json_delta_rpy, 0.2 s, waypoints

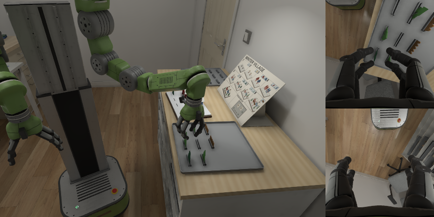R 367 -125 1006, 0 0 -100, 0 100 0, 126, tips 18 -74 147, 18 74 147, -18 74 147, -18 -74 147. L 507 434 985, 1 -1 -100, 3 100 -1, 28, tips 19 22 146, 18 -22 146, -18 -21 146, -18 22 147. Base. Camera 982 42 1524, -72 40 -57, 46 89 3

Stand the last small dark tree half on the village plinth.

{"right": {"position": {"x": -0.8, "y": 0.2, "z": 0.3}, "rotation": {"roll": 0.1, "pitch": 0.0, "yaw": 0.0}}, "left": {"position": {"x": 25.7, "y": -11.0, "z": -10.1}, "rotation": {"roll": -0.1, "pitch": 0.1, "yaw": -9.0}, "thumb": {"thumb_x": 0.0, "thumb_y": -0.6, "thumb_z": 0.0}, "index": {"index_x": 0.0, "index_y": 0.5, "index_z": 0.0}, "middle": {"middle_x": 0.0, "middle_y": 0.1, "middle_z": -0.1}, "ring": {"ring_x": 0.0, "ring_y": -0.5, "ring_z": 0.0}}, "base": {"forward": 0.6, "left": -0.4, "turn_left": 0.0}}
